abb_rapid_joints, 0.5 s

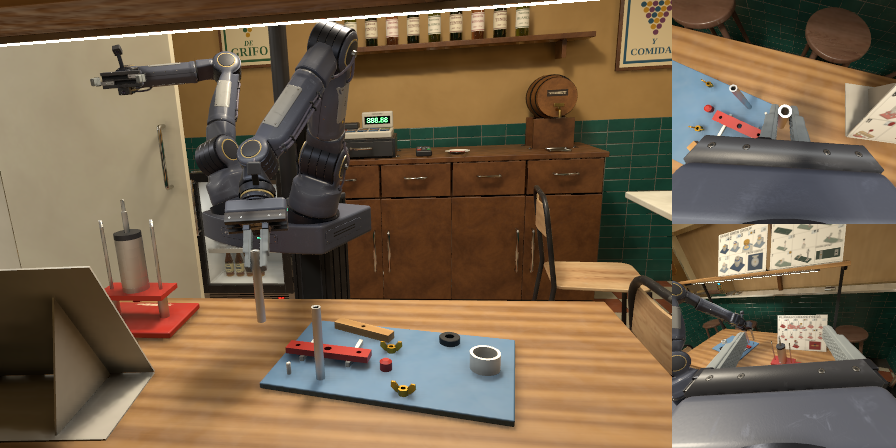R joints -2 -32 -43 103 50 87 89, 272 -354 559, 70 71 -7, 71 -71 -3, 110. L joints 17 27 6 108 80 -32 102, 551 389 209, 56 39 -73, 57 -82 0, 15. Torso joints 572. Base. Camera 1171 990 491, -80 -55 -25, -55 83 -5
T_ROB_R: MoveAbsJ [-1.8,-32.0,-43.0,103.3,49.5,86.7,89.1], vmax, fine, tool0;
T_ROB_R: g_MoveTo 110.0;
T_ROB_L: MoveAbsJ [16.8,27.0,6.2,108.0,79.8,-32.2,102.0], vmax, fine, tool0;
T_ROB_L: g_MoveTo 15.2;
Set_torso [571.7];
Set_base [0.0,0.0,0.0];

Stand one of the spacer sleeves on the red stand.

T_ROB_L: MoveAbsJ [6.7,19.5,13.3,112.6,93.2,-38.8,91.2], vmax, fine, tool0;
T_ROB_L: g_MoveTo 0.0;
